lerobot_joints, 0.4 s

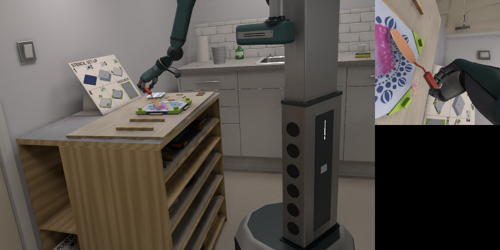R joints -41 63 99 -34 -56, 550 406 957, 66 -9 -75, 12 99 0, 13, tips 16 32 124, 24 60 125, 7 60 125. Torso joints 842. Base. Camera -869 1216 1227, 77 -57 -28, -61 -79 -9
{"j1.pos": -41.4, "j2.pos": 62.6, "j3.pos": 98.6, "j4.pos": -34.3, "j5.pos": -56.0, "grip.pos": 13, "thumb_x.pos": 15.7, "thumb_y.pos": 32.3, "thumb_z.pos": 124.2, "index_x.pos": 23.6, "index_y.pos": 60.0, "index_z.pos": 125.0, "middle_x.pos": 6.8, "middle_y.pos": 59.7, "middle_z.pos": 125.0, "t1.pos": 841.6, "forward.pos": 0.0, "left.pos": 0.0, "turn_left.pos": 0.0}

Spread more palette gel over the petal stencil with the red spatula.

{"j1.pos": -40.8, "j2.pos": 64.0, "j3.pos": 97.4, "j4.pos": -32.9, "j5.pos": -54.2, "grip.pos": 0, "thumb_x.pos": 17.8, "thumb_y.pos": 51.2, "thumb_z.pos": 117.3, "index_x.pos": 21.7, "index_y.pos": 50.2, "index_z.pos": 121.4, "middle_x.pos": 5.4, "middle_y.pos": 51.0, "middle_z.pos": 121.3, "t1.pos": 841.6, "forward.pos": 0.1, "left.pos": 0.0, "turn_left.pos": 0.0}
